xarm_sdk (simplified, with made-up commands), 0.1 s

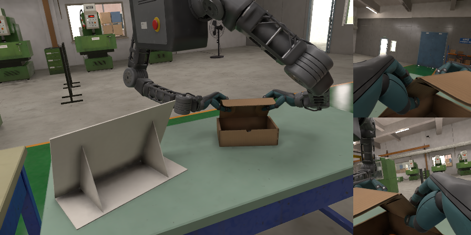R 352 -157 141, -67 49 -56, 23 85 47, 7, tips 15 34 123, 21 55 124, 4 58 124, -13 54 122. L 232 -74 143, 67 -49 -56, -74 -48 -47, 7, tips 15 -35 123, 21 -56 124, 5 -58 124, -13 -56 122. Base. Camera -525 -903 521, 47 81 -35, 85 -52 -7
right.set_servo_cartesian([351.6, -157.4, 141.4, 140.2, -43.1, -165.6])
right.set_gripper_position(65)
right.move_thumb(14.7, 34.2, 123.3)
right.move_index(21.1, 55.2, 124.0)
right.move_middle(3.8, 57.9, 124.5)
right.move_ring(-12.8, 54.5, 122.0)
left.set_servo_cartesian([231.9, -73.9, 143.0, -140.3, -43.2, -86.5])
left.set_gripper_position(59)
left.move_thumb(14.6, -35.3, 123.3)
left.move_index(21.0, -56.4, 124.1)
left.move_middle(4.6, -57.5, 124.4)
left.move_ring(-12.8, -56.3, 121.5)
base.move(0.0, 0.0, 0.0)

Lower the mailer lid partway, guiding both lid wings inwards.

right.set_servo_cartesian([358.4, -151.3, 147.8, 145.1, -46.7, -171.8])
right.set_gripper_position(72)
right.move_thumb(13.7, 32.2, 123.4)
right.move_index(19.9, 54.3, 122.8)
right.move_middle(3.8, 59.5, 124.5)
right.move_ring(-12.8, 57.0, 122.0)
left.set_servo_cartesian([228.0, -58.9, 148.4, -145.2, -46.8, -79.3])
left.set_gripper_position(79)
left.move_thumb(14.1, -33.4, 123.3)
left.move_index(20.9, -58.5, 124.1)
left.move_middle(3.5, -59.7, 124.4)
left.move_ring(-12.8, -58.3, 121.5)
base.move(0.2, 0.0, 0.0)
